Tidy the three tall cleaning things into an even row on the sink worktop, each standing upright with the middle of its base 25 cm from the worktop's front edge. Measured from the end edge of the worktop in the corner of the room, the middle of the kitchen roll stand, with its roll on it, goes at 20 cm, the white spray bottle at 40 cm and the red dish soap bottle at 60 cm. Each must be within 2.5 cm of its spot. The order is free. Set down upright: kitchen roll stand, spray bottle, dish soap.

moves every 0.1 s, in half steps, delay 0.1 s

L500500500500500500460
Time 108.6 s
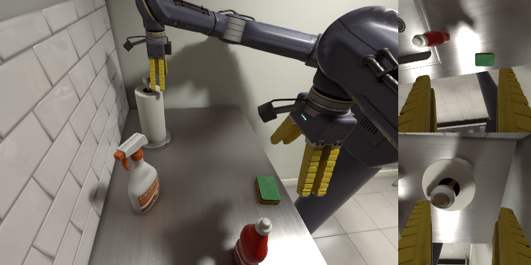C540 R471576416500600500493500600110e539537465 L559572316500600500493500600110e573529233

L493502488500498500460
L485506471500494500460
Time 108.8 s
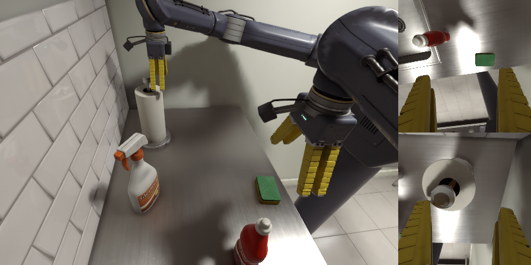C540 R471576416500600500493500600110e539537465 L559572316500600500493500600110e573529233

L472510449500488500500
L463514432500484500500
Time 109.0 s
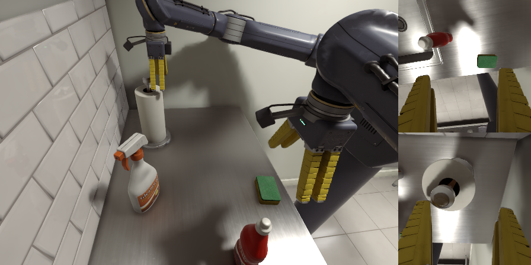C540 R471576416500600500493500600110e539537465 L557573312500600500490500599109e576529230

L457516424500482500460
L458516422498482502470
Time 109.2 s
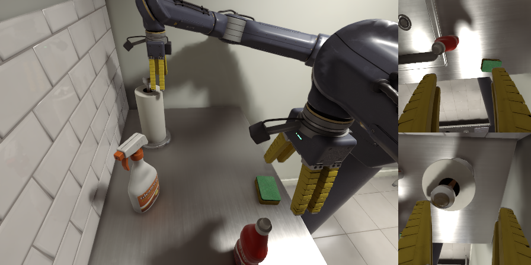C540 R471576416500600500493500600110e539537465 L552574304501600501483499599088e580531226

L463514434498484502500
L474510449498488502500
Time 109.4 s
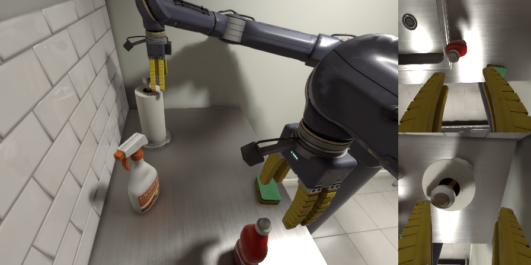C540 R471576416500600500493500600110e539537465 L548576296500600500477500597065e586532221

L483506471
hold
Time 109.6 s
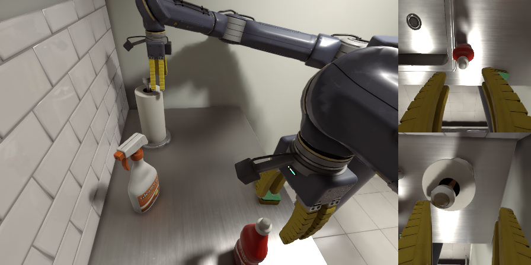C540 R471576416500600500493500600110e539537465 L546577291500600500473500596065e589533219

L498500498
L500500500500500500500
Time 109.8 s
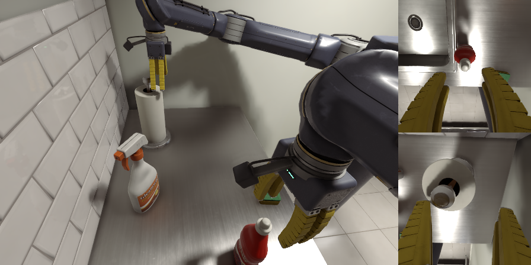C540 R471576416500600500493500600110e539537465 L545577291500600500473500596065e590533218

hold
L502512502
L502532502
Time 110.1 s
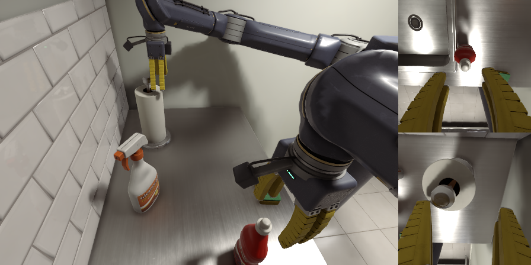C540 R471576416500600500493500600110e539537465 L545577291500600500473500596065e590533218

L502548502
L500556502
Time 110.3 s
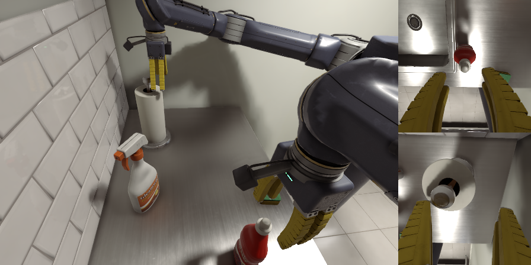C540 R471576416500600500493500600110e539537465 L545580291500600500473500596065e589534218

L500552502
L502540502
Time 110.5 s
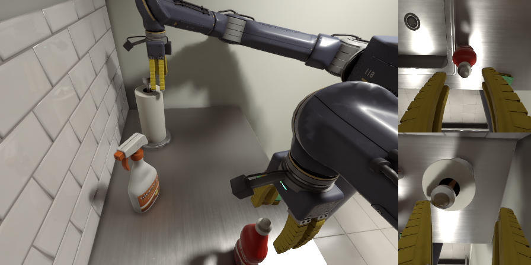C540 R471576416500600500493500600110e539537465 L545586291500600500473500596065e589537218

L500524500
L500510500
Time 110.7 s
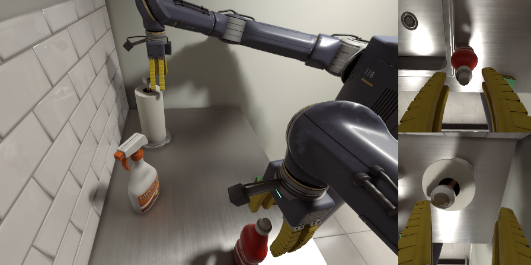C540 R471576416500600500493500600110e539537465 L545591291500600500473500596065e589540218

hold
L500500500500500500460
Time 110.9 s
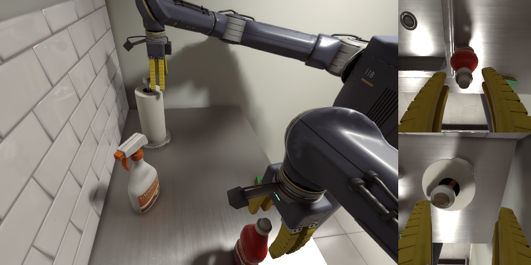C540 R471576416500600500493500600110e539537465 L545592291500600500473500596065e589541217

L500500500500500500460
L500500500500500500460
hold
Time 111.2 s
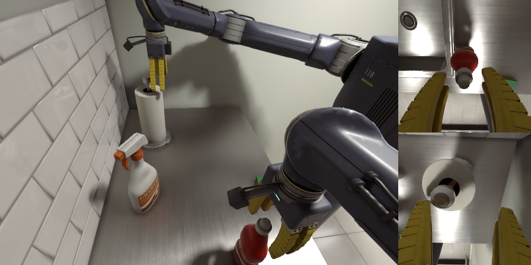C540 R471576416500600500493500600110e539537465 L545592291500600500473500596065e589541217

hold
L500500500500500500460
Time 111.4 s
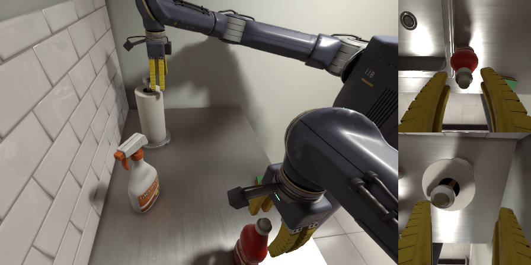C540 R471576416500600500493500600110e539537465 L545592291500600500473500596055e589541217

L500500500500500500460
L500500500500500500471
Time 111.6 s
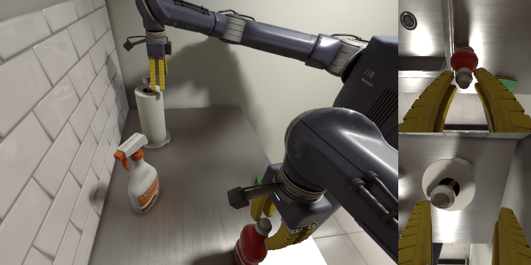C540 R471576416500600500493500600110e539537465 L545592291500600500473500596029e589541217

hold
hold
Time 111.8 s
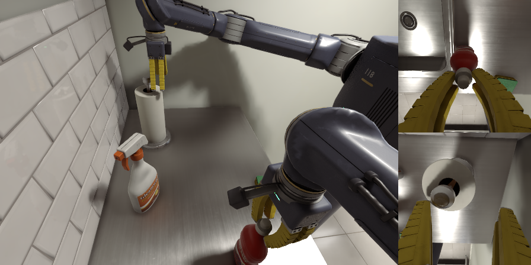C540 R471576416500600500493500600110e539537465 L545592291500600500473500596027e589541217

L500500500
hold
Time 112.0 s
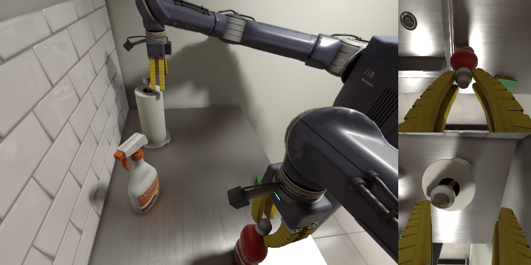C540 R471576416500600500493500600110e539537465 L545592291500600500473500596026e589541217

hold
L500500500
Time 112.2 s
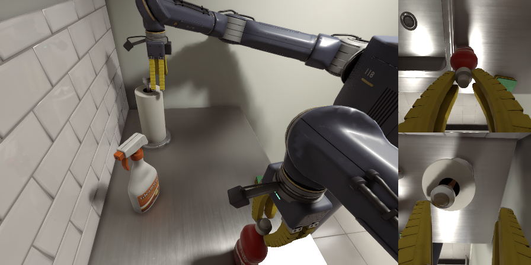C540 R471576416500600500493500600110e539537465 L545592291500600500473500596025e589540217

L500488500
L498470504
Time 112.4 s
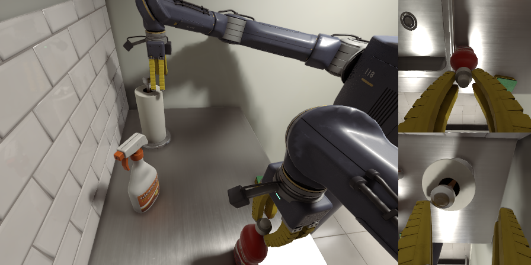C540 R471576416500600500493500600110e539537465 L545591291500600500473500596025e589540217

L493454520
L486450543
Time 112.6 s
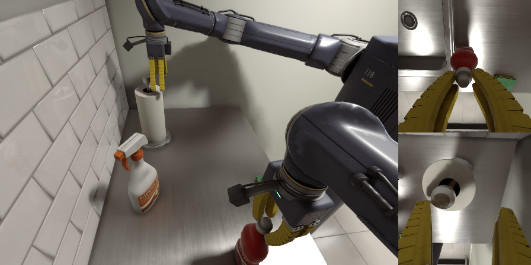C540 R471576416500600500493500600110e539537465 L545589292501600500473500596025e589539218

L475464567e438486549
L470480585
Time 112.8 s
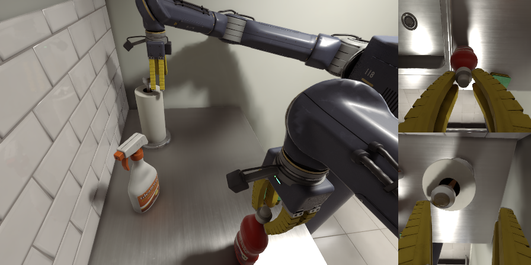C540 R471576416500600500493500600110e539537465 L544584296500600500473500596025e585536221

L466494596
L468498594
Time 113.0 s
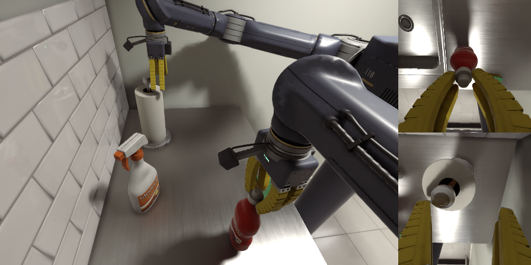C540 R471576416500600500493500600110e539537465 L541582305500600500473500596025e577536228

L472502583
L477508567
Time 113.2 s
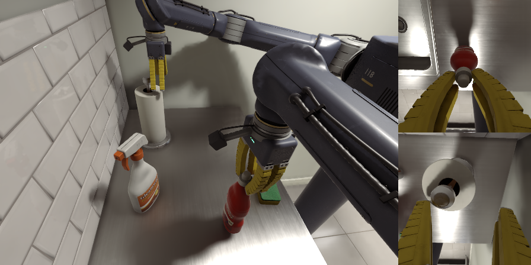C540 R471576416500600500493500600110e539537464 L537582315501600500473501596025e569535236

L484514547
L489516529
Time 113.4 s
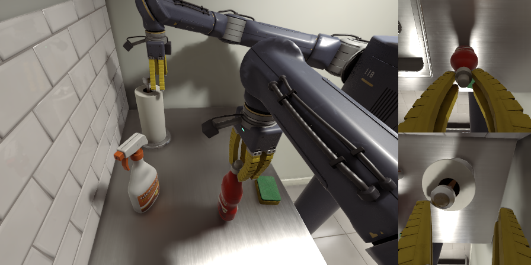C540 R471576416500600500493500600110e539537464 L535583322500600500473500596025e564535242

L495510512
hold
